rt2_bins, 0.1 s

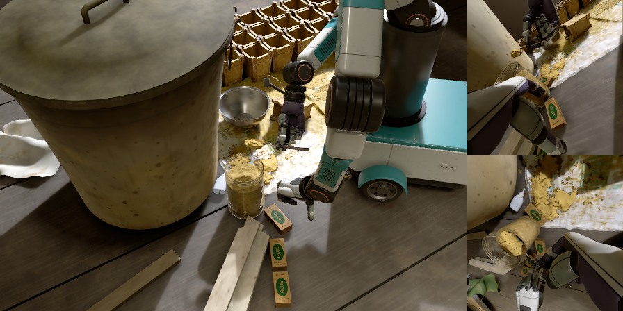R 306 207 200, 1 99 -12, 2 -12 -99, 0, tips 15 41 121, 24 53 121, 6 55 122, -8 29 64, -17 31 56. L 242 345 118, 0 0 -100, -76 65 0, 93, tips 15 10 122, 24 -103 119, 7 -105 122, -9 -31 78, -18 -32 70. Camera 185 1193 1204, 18 -67 -72, -98 -21 -4

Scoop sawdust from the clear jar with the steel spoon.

0 129 141 133 129 141 128 255 128 129 127 128 128 128 128 128 128 128 128 128 128 128 128 128 128 128 128 128 128 0 128 128 128 128 128 128 128 128 128 128 128 128 128 128 128
